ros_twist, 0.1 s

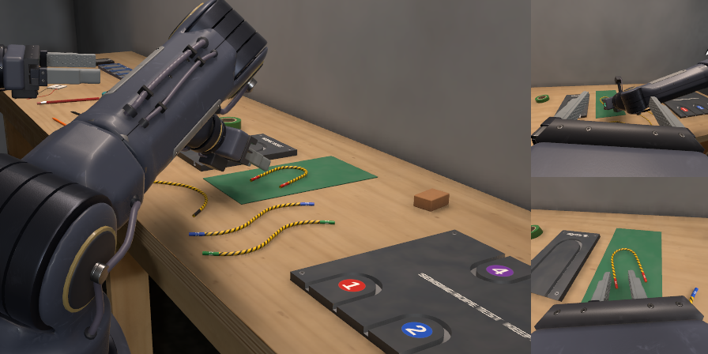R 576 303 902, 81 21 -54, 25 -97 0, 31. L 303 334 1087, 96 -29 -7, -29 -96 -2, 110. Camera -56 -727 1282, 51 80 -32, 84 -54 0

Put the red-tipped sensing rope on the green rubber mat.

right_twist: {linear: {x: -0.015, y: -0.151, z: 0.154}, angular: {x: -0.03, y: 0.01, z: 0.01}}
right_gripper: {position: 0.071}
left_twist: {linear: {x: 0.000, y: 0.000, z: 0.000}, angular: {x: 0.00, y: 0.00, z: 0.00}}
left_gripper: {position: 0.110}
